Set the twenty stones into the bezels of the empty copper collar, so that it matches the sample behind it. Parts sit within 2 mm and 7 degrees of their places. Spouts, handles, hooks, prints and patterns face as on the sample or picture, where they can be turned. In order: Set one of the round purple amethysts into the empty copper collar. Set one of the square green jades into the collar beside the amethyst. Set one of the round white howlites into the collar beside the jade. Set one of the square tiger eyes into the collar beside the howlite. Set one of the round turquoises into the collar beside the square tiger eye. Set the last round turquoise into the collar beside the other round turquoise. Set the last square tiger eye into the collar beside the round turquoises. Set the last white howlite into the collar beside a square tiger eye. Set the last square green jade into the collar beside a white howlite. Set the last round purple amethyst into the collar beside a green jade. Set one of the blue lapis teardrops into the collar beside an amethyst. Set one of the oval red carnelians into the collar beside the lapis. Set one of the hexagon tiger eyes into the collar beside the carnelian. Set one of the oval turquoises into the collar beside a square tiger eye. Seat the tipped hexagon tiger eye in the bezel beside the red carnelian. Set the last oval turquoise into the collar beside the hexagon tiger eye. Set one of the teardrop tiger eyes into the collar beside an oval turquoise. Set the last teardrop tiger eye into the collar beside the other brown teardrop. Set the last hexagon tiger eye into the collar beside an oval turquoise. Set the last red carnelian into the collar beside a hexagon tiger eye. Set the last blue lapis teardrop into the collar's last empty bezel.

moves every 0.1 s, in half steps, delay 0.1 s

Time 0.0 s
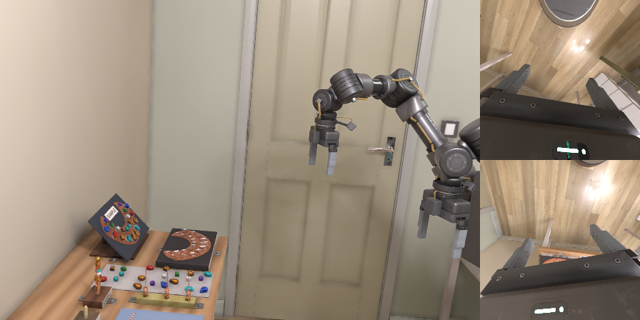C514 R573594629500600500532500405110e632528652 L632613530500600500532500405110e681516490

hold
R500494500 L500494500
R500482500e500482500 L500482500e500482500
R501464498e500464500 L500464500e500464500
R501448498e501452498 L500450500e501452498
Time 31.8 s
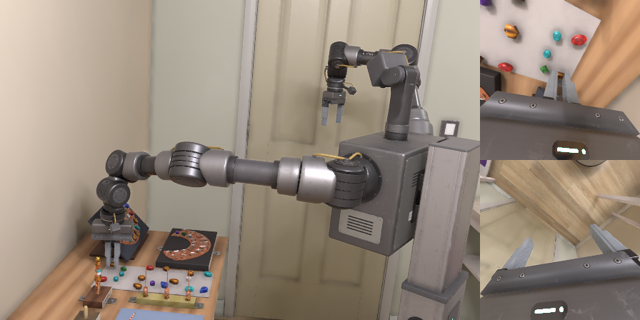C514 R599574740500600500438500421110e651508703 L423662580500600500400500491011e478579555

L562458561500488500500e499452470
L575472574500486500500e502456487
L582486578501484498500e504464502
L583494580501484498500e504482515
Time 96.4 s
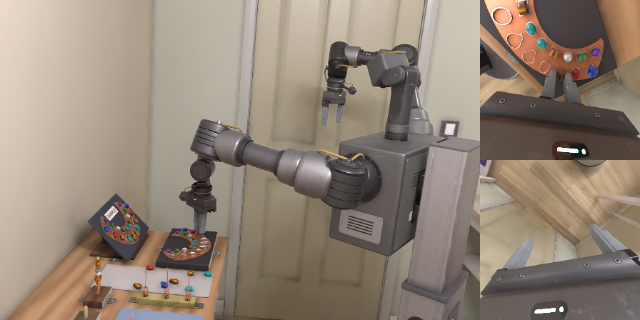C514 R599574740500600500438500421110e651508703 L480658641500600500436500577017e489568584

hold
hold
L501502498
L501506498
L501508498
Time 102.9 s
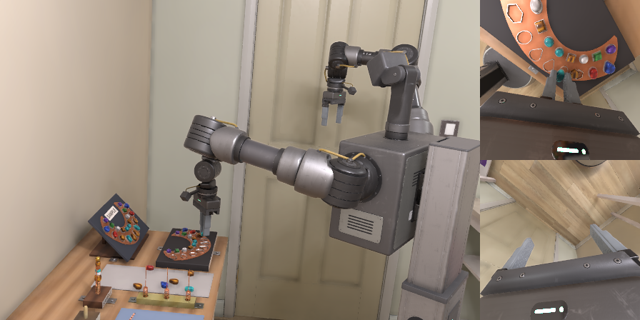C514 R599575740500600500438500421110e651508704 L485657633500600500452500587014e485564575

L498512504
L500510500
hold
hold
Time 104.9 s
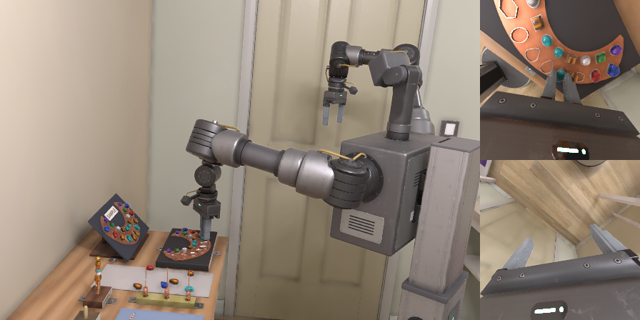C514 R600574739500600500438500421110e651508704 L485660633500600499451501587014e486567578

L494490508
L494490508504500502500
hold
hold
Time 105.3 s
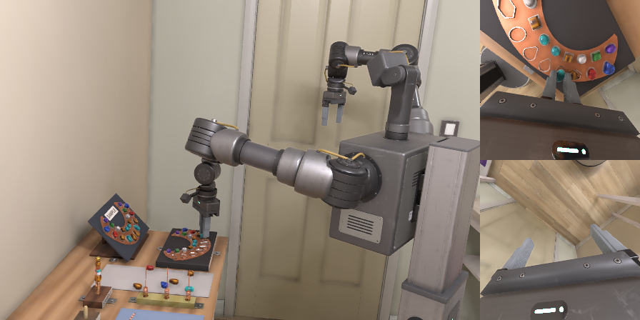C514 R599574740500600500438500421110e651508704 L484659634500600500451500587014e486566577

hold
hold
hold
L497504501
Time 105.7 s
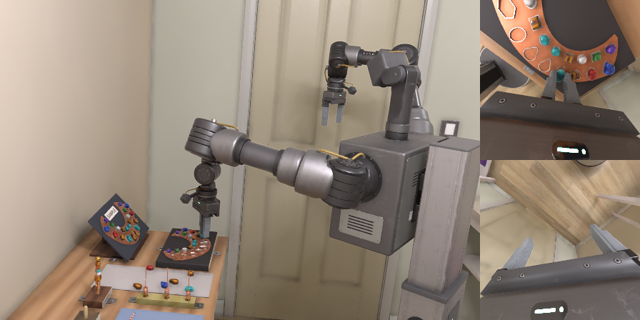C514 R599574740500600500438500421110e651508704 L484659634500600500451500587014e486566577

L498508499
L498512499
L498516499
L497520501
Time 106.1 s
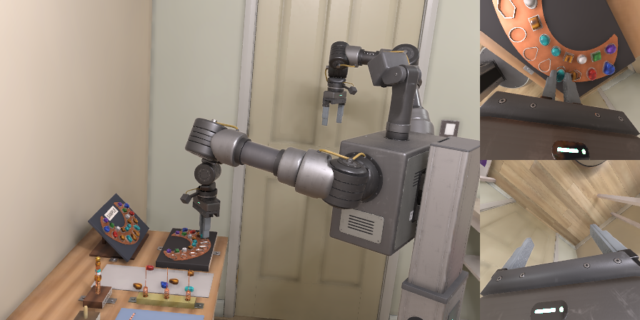C514 R600574740500600500438500421110e651508704 L484659634499600501451499587014e486566577

L497522501
L497522501
hold
hold
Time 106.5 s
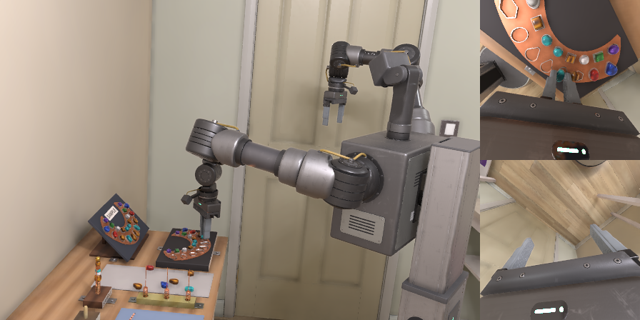C514 R600574739500600500438500421110e651508704 L485660633500600500451500587014e486567577

hold
hold
hold
hold
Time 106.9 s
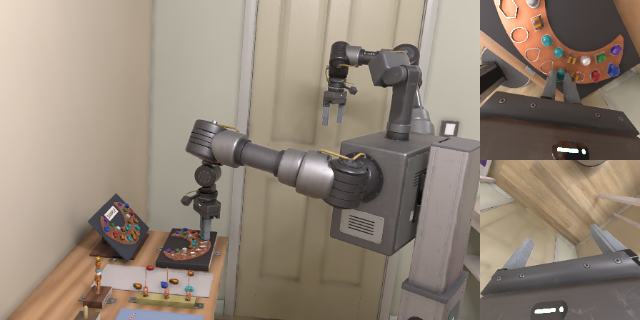C514 R600574740500600500438500421110e651508704 L485660633500600499451501587014e486567577

hold
L496490503
L497472496502504501500
L495470482502524501500
L495480460500548500500
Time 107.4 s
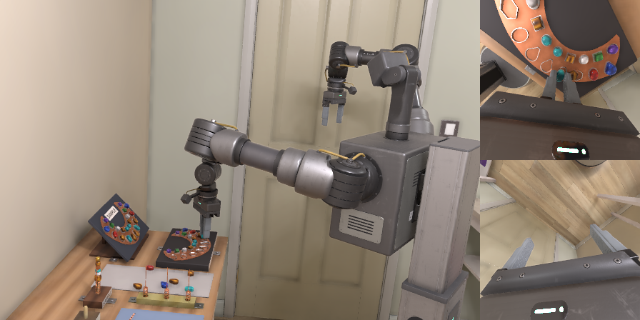C514 R599574740500600500438500421110e651508704 L485658633500600500452500588014e485566576

L495488433500576500500e485470444
L494494415500590500500e483468430
L495502418500588500500
L498508430498576499500
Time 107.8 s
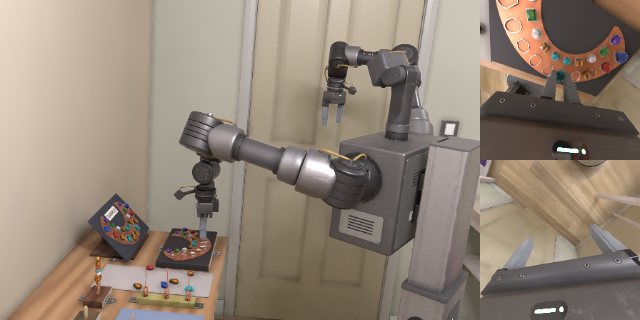C514 R599574740500600500438500421110e651508704 L483655621499600500496500600014e482560565

L498512453498554499500
L499512470500534500500
L500514487500516500500
L501512494
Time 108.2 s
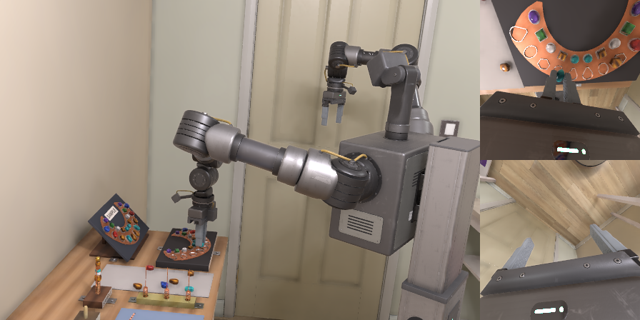C514 R599574740500600500438500421110e651508704 L483657611500600500535500594014e480559557

L500510500
hold
L500502500
hold
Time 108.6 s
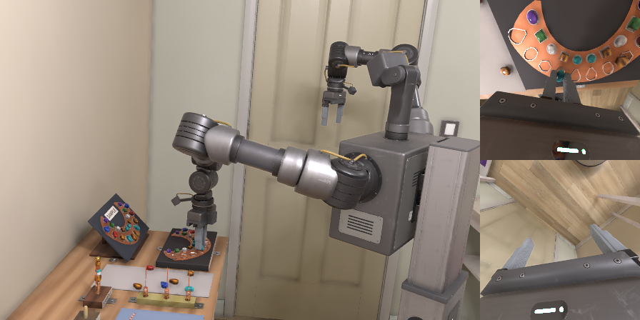C514 R599574740500600500438500421110e651508704 L483659610500600500537500593014e480560557

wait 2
L500502500
L500506500500498500500
L500508500
L500510500
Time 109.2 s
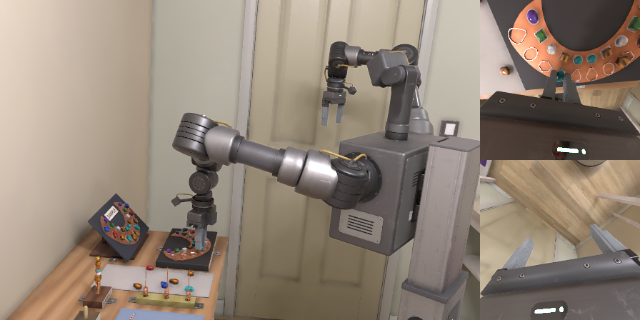C514 R599574740500600500438500421110e651508704 L483660610500600500537500593014e480560556

L500510500
L500510500
hold
L500504500
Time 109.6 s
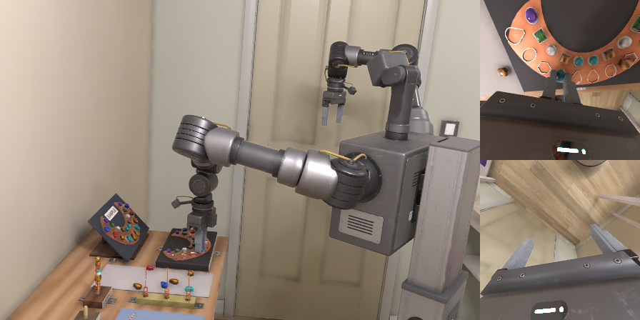C514 R599574740500600500438500421110e651508704 L483661610500600500537500593014e480562557

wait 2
L500504500500500500510
L500504500500500500504
L500502500
L500498500
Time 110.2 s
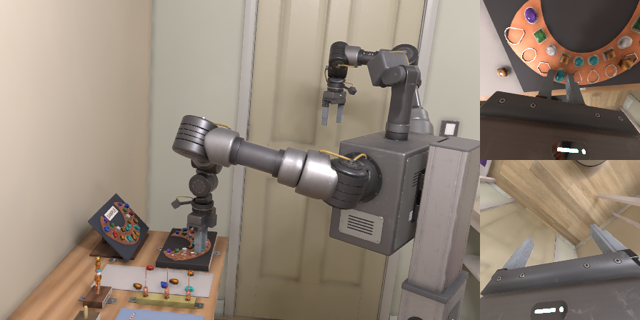C514 R599574740500600500438500421110e651508704 L483661610500600500537500593024e480562557

L500490500
L500478500
L498472523500500500505
L496476564500502500500
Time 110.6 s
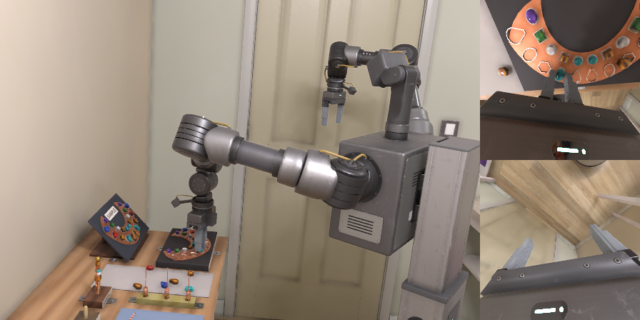C514 R599574740500600500438500421110e651508704 L483660610500600500537500593018e480561557

L492484605
L490492626500504500500e539502617
L492498614
L494500577
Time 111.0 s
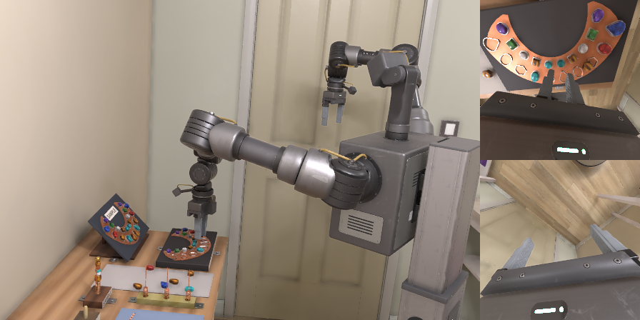C514 R599574740500600500438500421110e651508704 L481656628500600500538500593023e485560572

L497502539
hold
hold
hold
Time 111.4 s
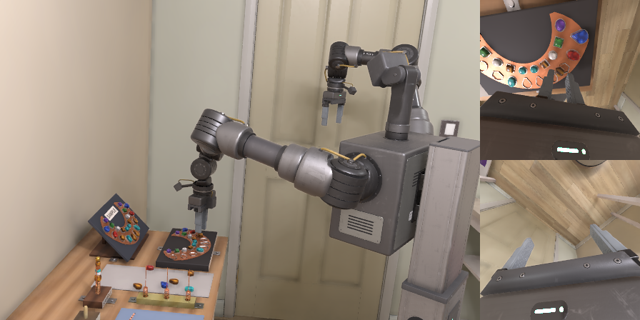C514 R599574740500600500438500421110e651508704 L481656638500600500539500592023e489561583

hold
hold
L498500499
L498502499
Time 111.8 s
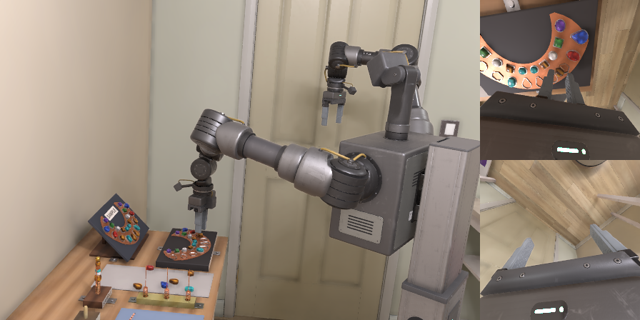C514 R599574740500600500438500421110e651508704 L481656639500600500539500592023e489561582

L500510500500502500500
L503518499500504500500
L501520498500506500500
L500516500
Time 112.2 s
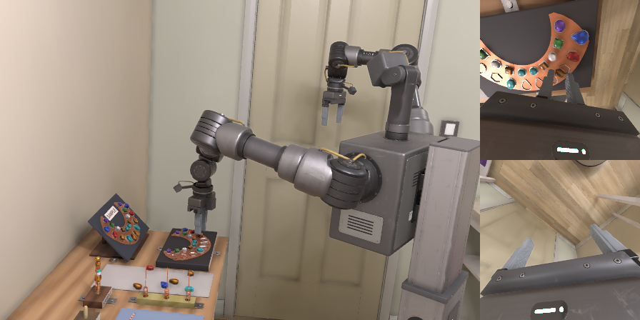C514 R599574740500600500438500421110e651508704 L481658639500600500540500592023e489562583

L500510500
hold
hold
hold
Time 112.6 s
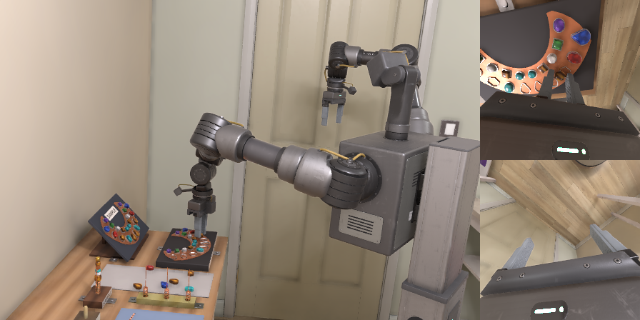C514 R599574740500600500438500421110e651508704 L481660638500600500541500591023e489564583

L500500500500500500477
hold
hold
hold
hold
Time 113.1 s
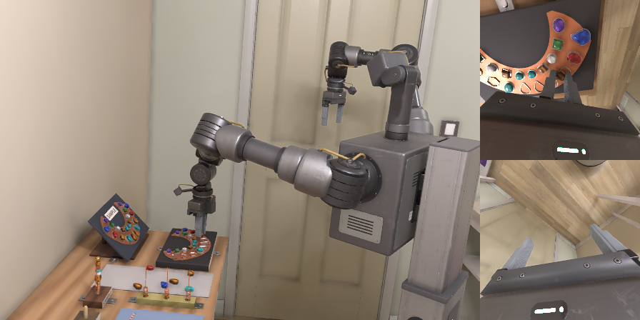C514 R599574740500600500438500421110e651508704 L481660638500600500541500591017e489564583

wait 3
L499494502
L497488505500498500500
L495490511500492500500
L496496513500486500500
L497500512500488500500
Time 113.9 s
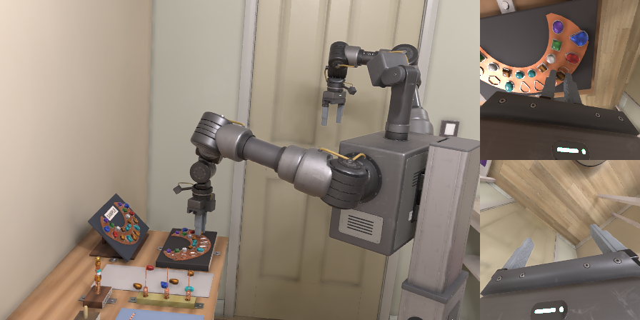C514 R599574740500600500438500421110e651508704 L480659639500600500539500592017e490563584

hold
hold
hold
L499504497
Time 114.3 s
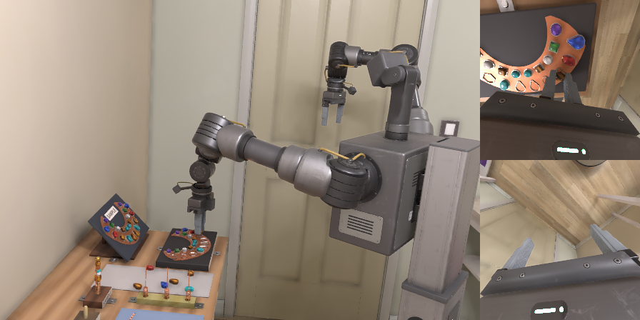C514 R599574740500600500438500421110e651508704 L480659641500600500534500594017e490564585

L499506497
L499510497
L501510498
L501510498
